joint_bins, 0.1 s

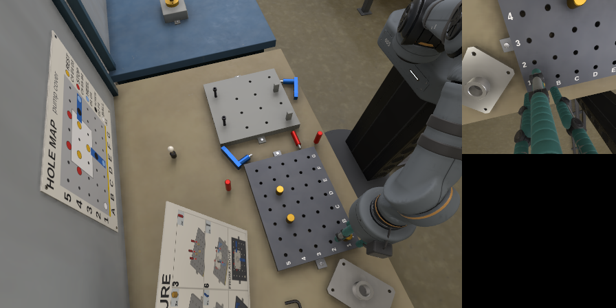R joints -33 -20 49 90 -13 49 10, 444 418 916, 0 -1 -100, 50 -87 1, 42. Torso joints 824. Base. Camera 734 485 1606, -9 -47 -88, -96 26 -4

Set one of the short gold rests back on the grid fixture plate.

128 128 130 127 128 126 129 84 128 128 128 128
